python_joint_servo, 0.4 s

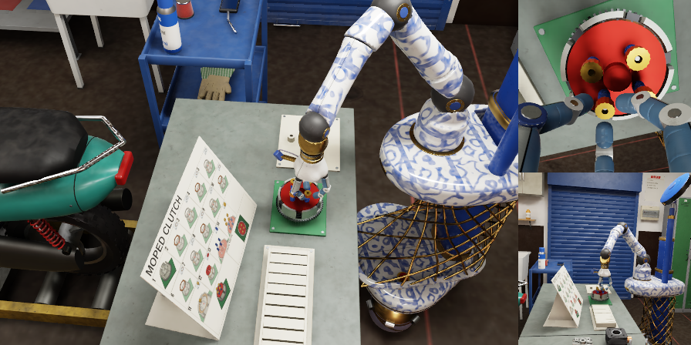R joints 14 35 42 107 -30 49 -166, 482 136 108, 0 0 -100, -88 -48 1, 26, tips 0 -21 147, 18 10 146, -18 10 147. Torso joints 507. Base. Camera 735 972 1212, -9 -64 -76, -99 15 -1
arm.servo_j([0.250, 0.613, 0.725, 1.873, -0.526, 0.861, -2.906])
arm.gripper.move(0.026)
arm.move_thumb(0.000, -0.021, 0.147)
arm.move_index(0.018, 0.010, 0.146)
arm.move_middle(-0.018, 0.010, 0.147)
torso.move(0.507)
base.move(0.000, 0.000, 0.000)

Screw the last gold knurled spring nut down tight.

arm.servo_j([0.330, 0.666, 0.837, 1.875, -0.624, 0.888, -3.029])
torso.move(0.508)
